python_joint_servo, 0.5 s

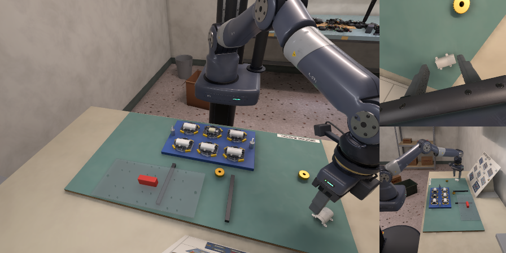R joints -29 69 33 0 78 -16, 630 318 61, -1 0 -100, -71 71 1, 55. Torso joints 473. Base. Camera 938 106 476, -74 -22 -63, -27 96 -3
arm.servo_j([-0.505, 1.206, 0.576, 0.008, 1.363, -0.280])
arm.gripper.move(0.055)
torso.move(0.473)
base.move(0.000, 0.000, 0.000)

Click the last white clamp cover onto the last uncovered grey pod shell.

arm.servo_j([-0.514, 1.264, 0.499, 0.009, 1.376, -0.315])
